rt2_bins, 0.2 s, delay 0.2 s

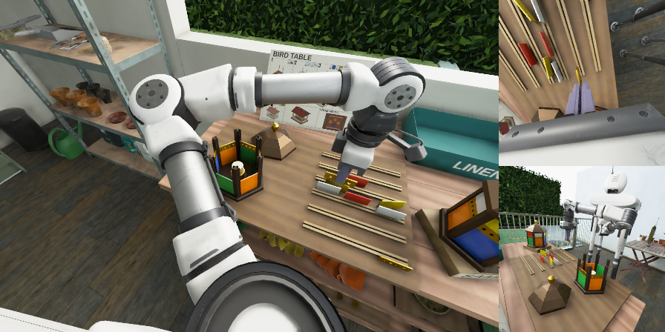R 574 -148 206, 0 -1 -100, -96 28 0, 2. Base. Camera 247 14 577, 65 12 -75, 18 -98 0

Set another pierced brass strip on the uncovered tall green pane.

0 132 165 129 129 128 126 254 128 128 128
